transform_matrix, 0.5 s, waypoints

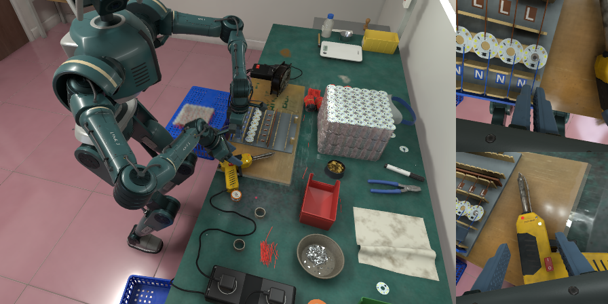R 441 -94 57, 55 31 -78, 48 -87 -1, 62. L 431 36 42, 1 0 -100, -7 -100 0, 6. Base. Camera 550 -822 868, -12 67 -73, 98 19 1
right matrix: 0.680 0.484 0.550 0.441 0.373 -0.875 0.310 -0.094 0.631 -0.006 -0.776 0.057; gripper: 0.062
left matrix: 0.997 -0.073 0.008 0.431 -0.073 -0.997 -0.003 0.036 0.008 0.002 -1.000 0.042; gripper: 0.006
base: 0.000 0.000 0.000

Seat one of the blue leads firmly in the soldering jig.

right matrix: 0.679 0.484 0.551 0.441 0.372 -0.875 0.310 -0.094 0.632 -0.005 -0.775 0.057
left matrix: 0.997 -0.074 0.008 0.432 -0.074 -0.997 -0.003 0.037 0.008 0.002 -1.000 0.028; gripper: 0.008
